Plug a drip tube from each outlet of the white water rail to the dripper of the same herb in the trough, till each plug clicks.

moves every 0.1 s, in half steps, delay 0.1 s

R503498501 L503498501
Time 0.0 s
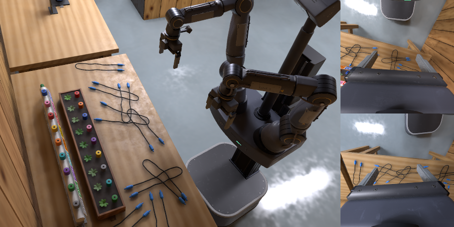C550 R532761549500600500557500418110e605691575 L581753459500600500557500418110e659690447

B503498499
B510493495
L500500500 B520485491
B529478487
B536473484
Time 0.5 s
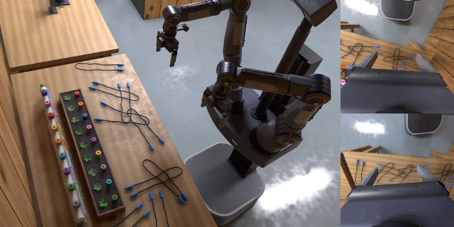C550 R528760551500600500555500417110e600691576 L576753460500600500555500417110e652690447

B543468480
B548464478
B550462477
B550462477
B549463477
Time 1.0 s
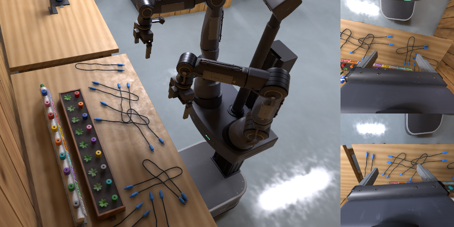C550 R497761564500600500548500412110e575691582 L537753470500600500548500412110e617690449

B546465478
B540470482
B534475485
B525482489
B516488492
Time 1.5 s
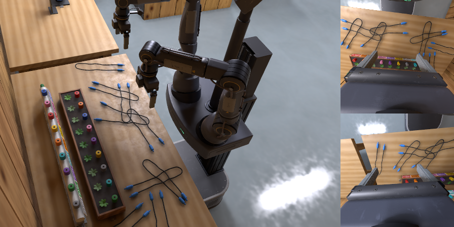C550 R472761577501600500542500409110e551691590 L506753480501600500542500409110e583690454

hold
hold
hold
hold
hold
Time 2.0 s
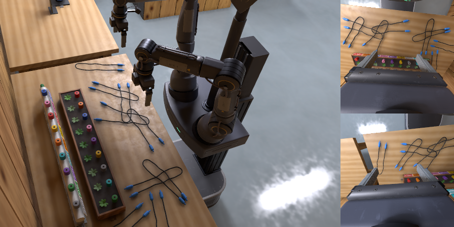C550 R471761579500600500541500409110e547691592 L503753481500600500541500409110e577690455

hold
hold
hold
R503482501500506500500 L504482491502504499500
R502466504501514497500 L504468482504512498496
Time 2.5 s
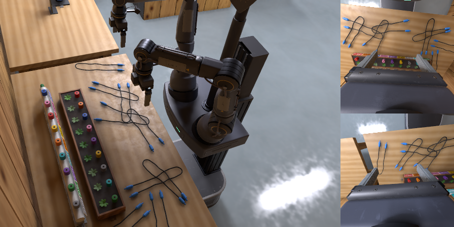C550 R470760579501600500540500408110e547691592 L503753481501600500541500409110e577690456

R503470505501530493500 L504470473507530496500
R503482505504550489489 L504480464510550493483
R504490507505562488500 L507492452513562494500
R503494510507568487475 L510502439517568494476
R504500512510568488500 L512512429520568495500
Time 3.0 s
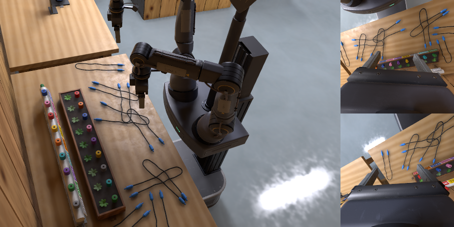C550 R470755581508600501506500400110e543691591 L503747473506600506507506400093e576691452

R504508513512570487469 L512524420521570496474
R504516516512572487500 L512538411521572498500
R504522516514570488481 L511546410522570500478
R504528518516570487500 L512558404523568502500
R504534518519570488484 L512566404526566503491
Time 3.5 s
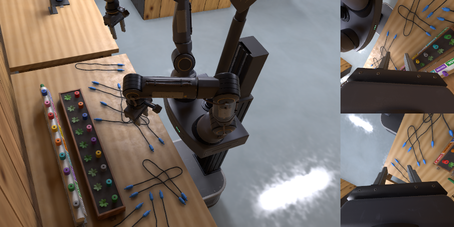C550 R471759585522597502439516423053e536692590 L506757448519596520441527424037e573694443

R504540521521570489500 L512570409527564504500
R503546519523568488492 L510574412526560507500
R504554521523566488500 L512578416526558507500
R504558521526566489500 L511582419527558509500
R503562519529566490500 L510584421528556511500
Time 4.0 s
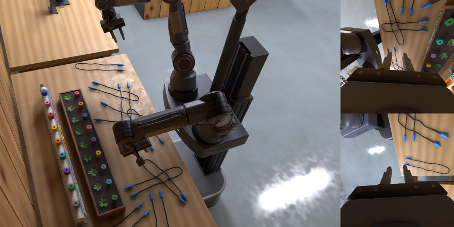C550 R471772590535593503409535480031e527694589 L508778424530591530410537477030e564704430

R503566519529566490500 L509588424530556512500
R503568519530564489500 L510590430533556512500
R504570518533564490497 L509594433534556514500
R504572516536564491500 L508594440536558518500
R504574516536562491500 L508590449538558519500
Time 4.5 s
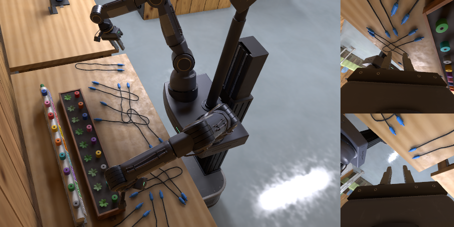C550 R471791595548588504421541546031e513700587 L510803404538583540410524536030e554724414

R501572515538560490500 L505576462535550516500
R500570513540560491500 L505558475530540514500
R502570513543560492500 L504546485518524509500
R503562510541554493500e446546487 L503536492506510504500
R503552505537548493500 L503520496
